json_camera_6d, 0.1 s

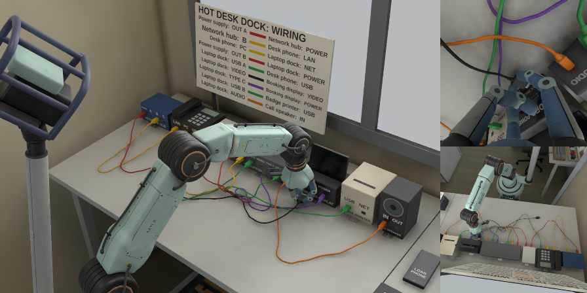R 242 161 1730, 16 72 67, 57 -62 53, 25, tips 0 28 103, 16 5 148, -15 7 148. Base. Camera 1179, -7 -81 -58
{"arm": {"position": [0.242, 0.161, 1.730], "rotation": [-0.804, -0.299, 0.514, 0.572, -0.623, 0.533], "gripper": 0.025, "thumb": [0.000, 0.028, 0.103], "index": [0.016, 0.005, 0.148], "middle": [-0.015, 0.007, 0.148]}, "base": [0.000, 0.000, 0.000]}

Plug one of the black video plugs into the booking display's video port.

{"arm": {"position": [0.246, 0.153, 1.725], "rotation": [-0.773, -0.330, 0.543, 0.606, -0.638, 0.475], "gripper": 0.010, "thumb": [0.000, 0.028, 0.103], "index": [-0.008, 0.003, 0.136], "middle": [0.009, 0.005, 0.136]}, "base": [0.000, 0.000, 0.000]}
